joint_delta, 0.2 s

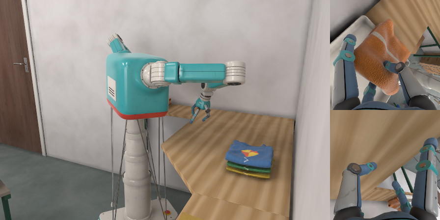R joints 83 57 -92 125 86 -49 -38, 344 -110 94, -4 36 -93, -52 79 33, 48, tips 0 -31 123, 90 0 114, 0 31 123, -96 0 109. L joints 22 119 -67 110 -12 33 -101, 311 524 109, 38 -43 -82, 55 -61 57, 3, tips 0 4 123, 76 0 122, 0 -12 126, -76 0 122. Torso joints 428. Base. Camera -415 -1393 564, 38 88 -28, 92 -39 0

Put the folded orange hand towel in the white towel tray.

R500500500500500500500499t500500500i503500497m500500500r500500500 L517487421458615537346497t500473477i501500500m500541463r500500500 B500500500
